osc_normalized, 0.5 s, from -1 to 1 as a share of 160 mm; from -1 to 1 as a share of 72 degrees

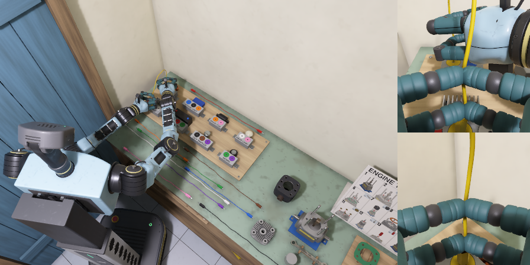R 798 -174 114, 94 26 -21, 26 -96 0, 0, tips 19 -4 109, 19 7 109, -19 6 110, -19 -5 110. L 665 -132 115, 85 -48 -21, -50 -87 0, 0, tips 19 5 109, 19 -6 110, -19 -5 110, -19 6 111. Base. Camera -314 -578 1408, 51 11 -85, 16 -99 -3

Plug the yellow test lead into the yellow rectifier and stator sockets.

[0.006, 0.018, -0.011, 0.000, 0.000, 0.000, 1.00, 0.000, -0.043, 0.043, 0.000, 0.064, 0.059, 0.000, 0.064, 0.064, 0.000, -0.060, 0.064, 0.001, 0.025, -0.015, 0.000, 0.000, 0.000, 1.00, 0.000, 0.014, 0.013, 0.000, -0.020, 0.020, 0.000, -0.020, 0.025, 0.000, 0.020, 0.026, 0.000, 0.000, 0.000]
